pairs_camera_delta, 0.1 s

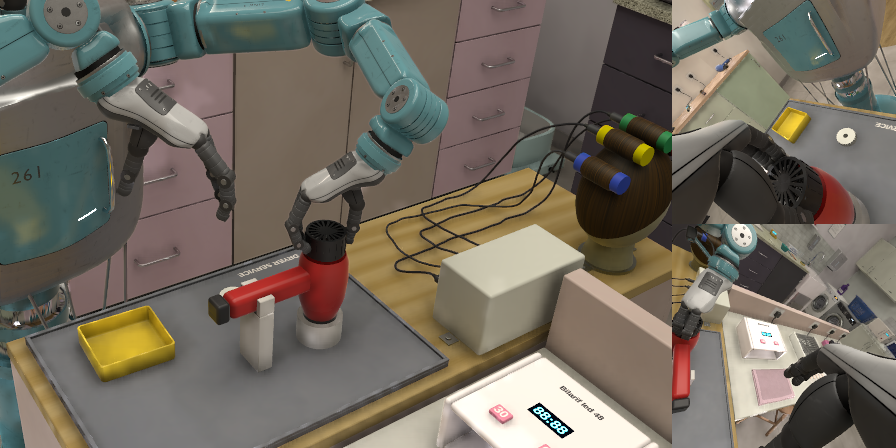R -178 -32 954, -7 84 54, 97 17 -15, 96, tips 15 -12 123, 21 106 124, 4 106 125. L -15 19 1213, -6 84 54, 96 -10 26, 49, tips 15 -14 124, 21 -78 125, 3 -77 125. Base. Camera 855, 7 -84 -54

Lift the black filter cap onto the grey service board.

R: position x=+0 y=+0 z=+0 | L: position x=-1 y=+1 z=+0 rotation rx=+1.8 ry=-22.5 rz=-14.0 grip=-15 thumb thumb_x=+4 thumb_y=-39 thumb_z=-11 index index_x=-1 index_y=+27 index_z=-7 middle middle_x=+1 middle_y=+15 middle_z=-4 | base forward=+0 left=+0 turn_left=+0.0
